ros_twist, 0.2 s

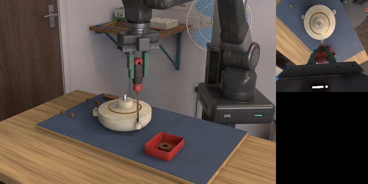R 464 -455 215, -1 0 -100, -34 94 0, 32. Camera 1434 -517 529, -93 6 -36, 6 100 1

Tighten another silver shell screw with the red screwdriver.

twist: {linear: {x: -0.001, y: 0.008, z: 0.000}, angular: {x: -0.02, y: 0.02, z: -2.20}}
gripper: {position: 0.022}
